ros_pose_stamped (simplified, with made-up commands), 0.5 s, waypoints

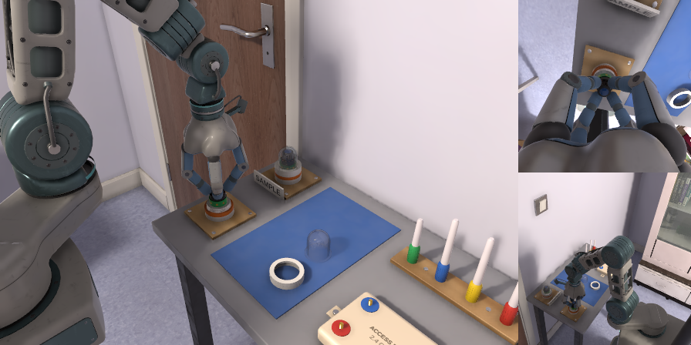R 464 57 76, 0 0 -100, -53 -85 0, 21, tips 0 -21 158, 21 0 157, 0 19 158, -19 0 159. Camera 75 -551 591, 52 64 -56, 75 -66 -4
pose: {position: {x: 0.4638, y: 0.0570, z: 0.0755}, orientation: {x: -0.962, y: 0.273, z: 0.002, w: 0.002}}
gripper: {position: 0.0215}
thumb: {thumb_x: 0.0000, thumb_y: -0.0214, thumb_z: 0.1582}
index: {index_x: 0.0211, index_y: 0.0000, index_z: 0.1573}
middle: {middle_x: 0.0000, middle_y: 0.0191, middle_z: 0.1581}
ring: {ring_x: -0.0194, ring_y: 0.0000, ring_z: 0.1588}

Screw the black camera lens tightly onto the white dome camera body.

pose: {position: {x: 0.4643, y: 0.0571, z: 0.0752}, orientation: {x: -0.777, y: 0.630, z: -0.001, w: 0.001}}
gripper: {position: 0.0029}
thumb: {thumb_x: 0.0000, thumb_y: -0.0013, thumb_z: 0.1477}
index: {index_x: -0.0064, index_y: 0.0000, index_z: 0.1417}
middle: {middle_x: 0.0000, middle_y: -0.0106, middle_z: 0.1402}
ring: {ring_x: 0.0120, ring_y: 0.0000, ring_z: 0.1396}
